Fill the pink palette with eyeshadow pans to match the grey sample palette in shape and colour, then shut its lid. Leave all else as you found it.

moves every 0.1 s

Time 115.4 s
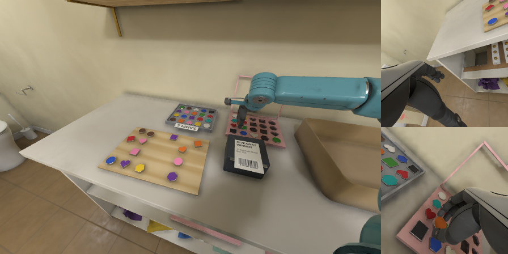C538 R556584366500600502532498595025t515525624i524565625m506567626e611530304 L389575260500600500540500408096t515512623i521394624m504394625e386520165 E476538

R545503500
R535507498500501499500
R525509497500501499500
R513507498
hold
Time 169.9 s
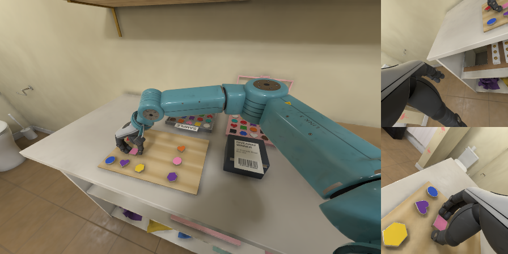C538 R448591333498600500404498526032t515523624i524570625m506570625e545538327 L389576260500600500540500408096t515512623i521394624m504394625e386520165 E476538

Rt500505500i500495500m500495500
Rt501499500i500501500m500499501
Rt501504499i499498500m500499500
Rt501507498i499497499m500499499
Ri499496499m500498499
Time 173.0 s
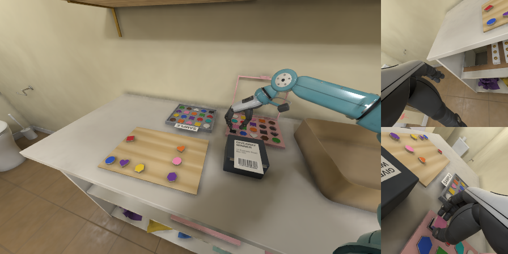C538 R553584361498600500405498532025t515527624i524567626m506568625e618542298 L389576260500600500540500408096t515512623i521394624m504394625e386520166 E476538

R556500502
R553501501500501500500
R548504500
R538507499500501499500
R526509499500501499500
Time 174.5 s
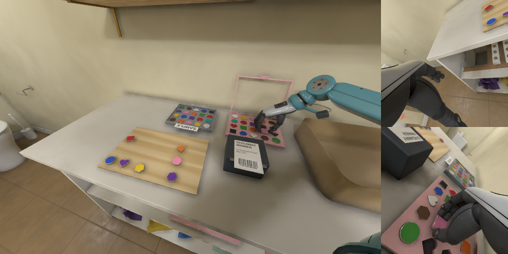C538 R582589361499600501407498535026t514526624i524566625m507567625e625543286 L389576260500600500540500408096t515512623i521394624m504394625e386520166 E476538

Rt500499500i500502500m500502500
Rt500498500i500502500m500502500
Rt500498500i500503500m500503500
Ri500504500
Rt501498500
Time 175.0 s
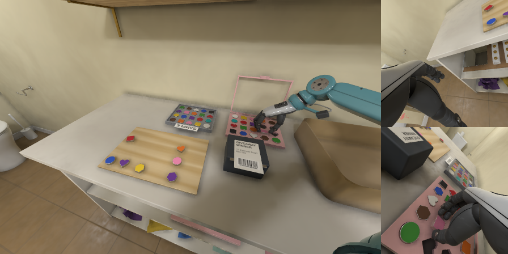C538 R582589361499600501407498535032t514523624i524570626m507571625e625543286 L389576260500600500540500408096t515512623i521394624m504394625e386520166 E476538

hold
hold
hold
R500496500
R499491500
R491488502500501500500
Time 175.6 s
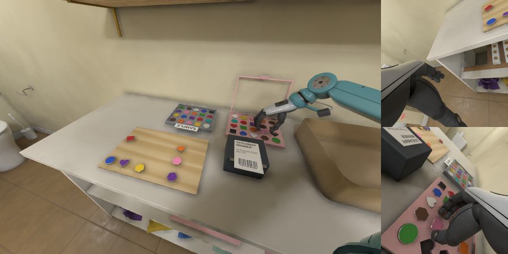C538 R582587361499600501407498536034t515522624i524572626m507571625e625543286 L389576260500600500540500408096t515512623i521394624m504394625e386520166 E476538

R481487504500502500500
R467491505500503500500
R457497504500504500500
R449500503500505500500
R446500502500505501500
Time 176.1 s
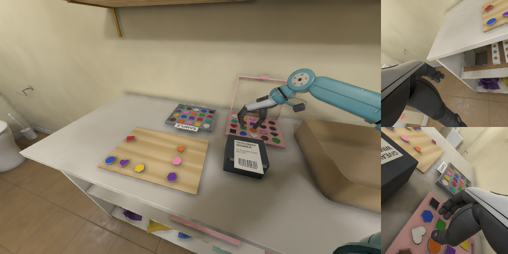C538 R561584363499600501409499542034t515522624i524572626m507571625e621543293 L389576260500600500540500408096t515512623i521394624m504394625e386520166 E476538

R444500499500504501500e486496520
R444500496500504500500e484493522
R445499493501504500500e483494521
R446500491500504500500e480498522
R446499489500504501500e478497522
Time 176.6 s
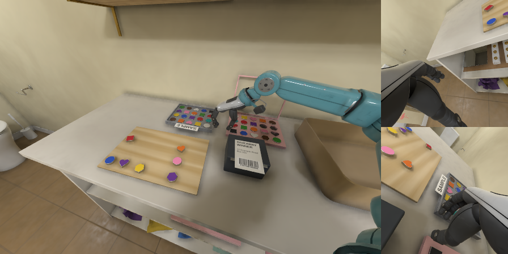C538 R532583360499600501413499549034t515522624i524572626m507571625e612541304 L389575260500600500540500408096t515512623i521394624m504394625e386520165 E476538

R446500486500505501500
R446501485500505501500
R446501483500504500500
R447500481500504500500
R448499480500504501500e462492521
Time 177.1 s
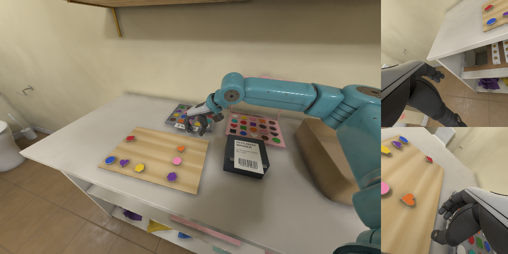C538 R503584351499600501417499555034t515522624i524572626m507571625e596539317 L389576260500600500540500408096t515512623i521394624m504394625e386520166 E476538

R449500479500504501500
R450500477500505501500
R450500476500505500500
R450500475500504500500e451493512
R450500474500504501500
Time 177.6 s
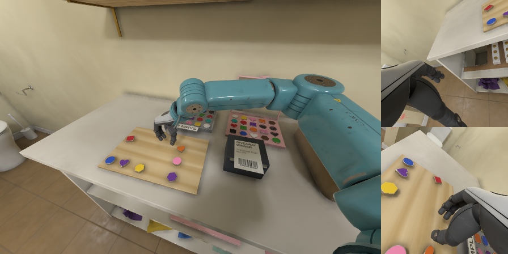C538 R476584339499600501421499562034t515522624i524572626m507571625e572536326 L389576260500600500540500408096t515512623i521394624m504394625e386520166 E476538

R451500473500504501500
R452500473500504500500
R453500473500504500500e447496498
R455501473500504500500e449495494
R459503475500504500500e453498491
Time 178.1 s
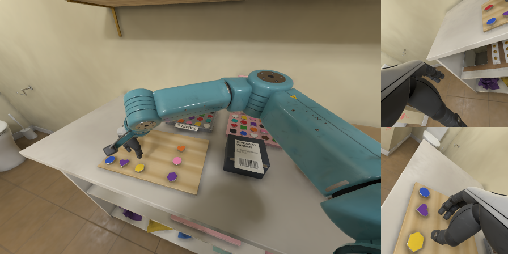C538 R452584325499600501426499567034t515522624i524572626m507571625e544533326 L389576260500600500540500408096t515512623i521394624m504394625e386520165 E476538

R468505481501504501500e463501491
R478508487501503501500
R489506493
R496502497
R500500500
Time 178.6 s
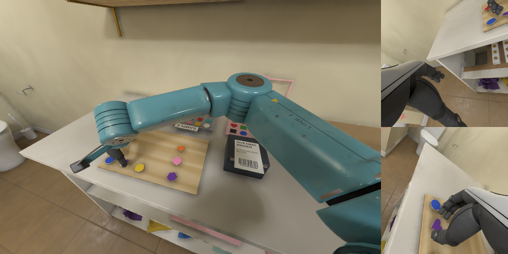C538 R443586320499600502429498570034t515522624i524572626m507571625e532534323 L389576260500600500540500408096t515512623i521394624m504394625e386520165 E476538

hold
hold
hold
R499504501500501500500
R498509502500502500500
R498510501
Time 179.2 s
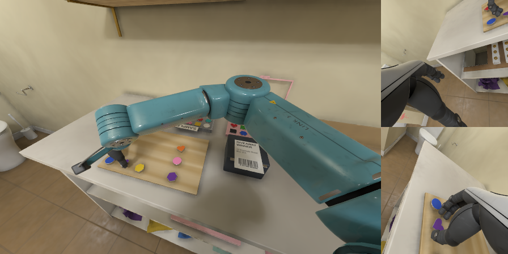C538 R443588320499600502430498571034t515522624i524572626m507571625e532535323 L389576260500600500540500408096t515512623i521394624m504394625e386520165 E476538

R499508500
R500505500
R500503500
hold
hold
Rt500503500i499496500m500497500
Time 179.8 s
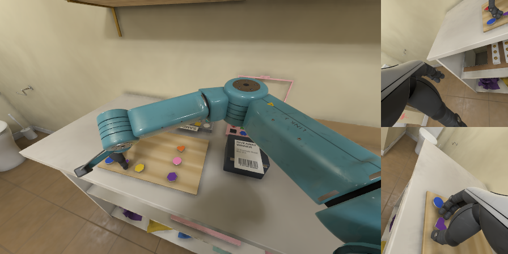C538 R443591320499600502430498571034t515522624i524572626m507571625e531537323 L389576260500600500540500408096t515512623i521394624m504394625e386520165 E476538

Rt500509500i499491500m500491500
Rt500503500i499498500m500499500
Rt500506499i500497499m500498499
Rm500498499
Rt500506499i500497499m500496499
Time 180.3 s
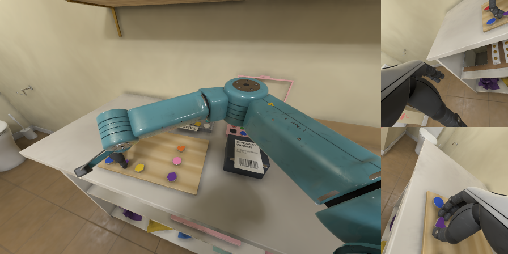C538 R443591320499600502430498571024t515528624i524566625m507568625e531537323 L389576260500600500540500408096t515512623i521394624m504394625e386520165 E476538

Ri500498500
R500499500
R500498500t500504499
R500494500
R501491501
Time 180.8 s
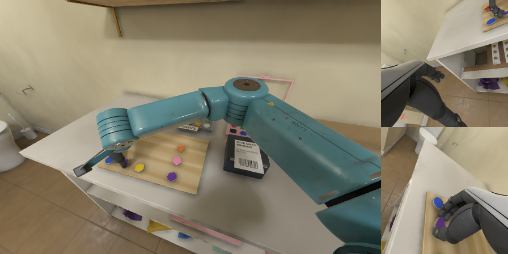C538 R443590320499600502430498571023t515528624i524565625m507567625e532536323 L389576260500600500540500408096t515512623i521394624m504394625e386520165 E476538

R508488505500501500500
R517487510500502500500
R529489516500503500500e529491507
R538492521500503500500e538492508
R544496526500503500500
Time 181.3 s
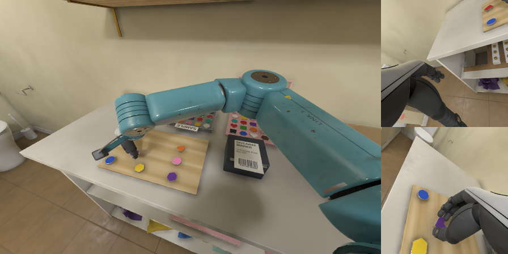C538 R454584327498600502432497574023t515528624i524565625m507567625e543533326 L389576260500600500540500408096t515512623i521394624m504394625e386520166 E476538

R547499528499503499500
R548500528499503499500
R549500528500503500500e551502499
R549500528500503500500e549500495
R549500528500504499500
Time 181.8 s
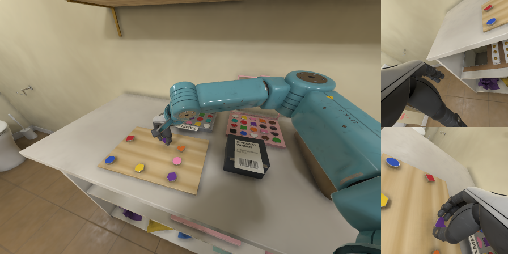C538 R480584341498600501437498577023t515528624i524565625m507567625e570534326 L389575260500600500540500408096t515512623i521394624m504394625e386519165 E476538

R548499527500504499500
R549500526500503500500
R550500525500503500500
R551500524500503500500e539503482
R551500522500503499500e537501480
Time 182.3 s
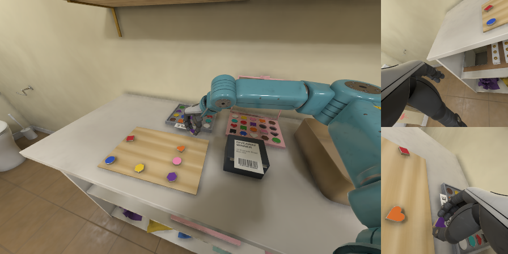C538 R506584355499600501441498581023t515528624i524565625m507567625e593537318 L389576260500600500540500408096t515512623i521394624m504394625e386520165 E476538

R552500521500503499500
R553500518500504500500
R553500516500504500500
R554500514500503500500
R554500512500503499500
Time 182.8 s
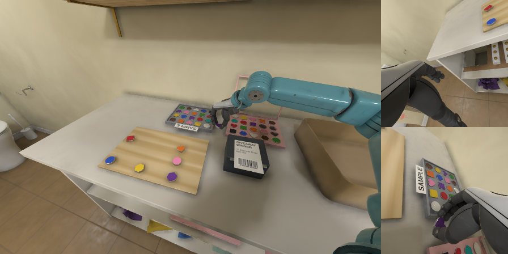C538 R534584364499600502446498584023t515528624i524565625m507567625e611540305 L389576260500600500540500408096t515512623i521394624m504394625e386520165 E476538

R555500508500503499500
R556500504500503500500
R556500500500503500500
R556500497500504500500
R555500494500504500500
